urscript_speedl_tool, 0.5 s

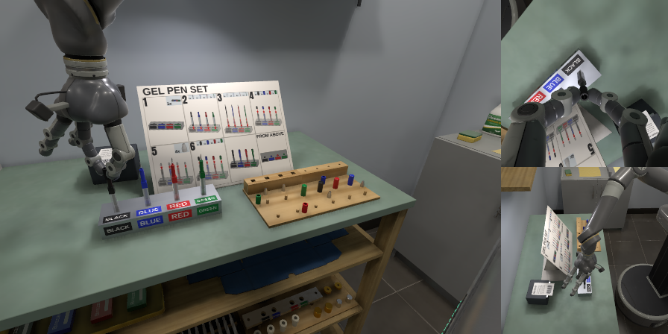R -284 239 450, -9 100 3, -92 -9 38, 8, tips 0 -18 176, 30 125 157, 0 14 179, -30 125 157. Camera 389, 1 46 89, 100 -3 0

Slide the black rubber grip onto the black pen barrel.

speedl(in_tool([0.001, -0.004, 0.036, -0.03, -0.01, 0.00]), a=5)
rq_move(255)
set_thumb([0.000, 0.003, -0.002])
set_index([0.000, 0.000, 0.000])
set_middle([0.000, -0.006, -0.002])
set_ring([0.000, 0.000, 0.000])
